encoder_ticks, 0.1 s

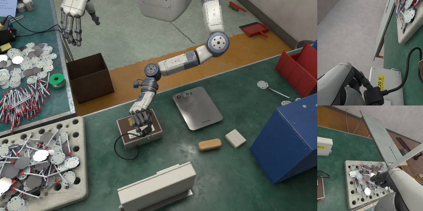R joints 103 35 -75 107 71 -96 68, 467 -77 446, 0 0 -100, 100 0 0, 96, tips 15 -12 123, 21 106 124, 4 106 125, -13 107 122, -28 104 102. L joints 46 32 -77 86 -22 -63 54, 583 166 160, 52 52 -68, -85 38 -37, 16, tips 15 -25 124, 15 -67 125, 6 -45 63, -10 -43 56, -22 -42 51. Torso joints 613. Camera 953 409 903, -53 -26 -80, -41 91 -3
3219,2450,1194,3268,2861,955,2826,96,15,-12,123,21,106,124,4,106,125,-13,107,122,-28,104,102,2573,2409,1169,3030,1796,1326,2663,16,15,-25,124,15,-67,125,6,-45,63,-10,-43,56,-22,-42,51,613

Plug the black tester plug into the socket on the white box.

3219,2450,1194,3268,2861,955,2826,96,15,-12,123,21,106,124,4,106,125,-13,107,122,-28,104,102,2597,2420,1139,2955,1792,1427,2614,0,20,-67,105,24,-22,101,6,-44,63,-10,-42,56,-21,-41,51,613
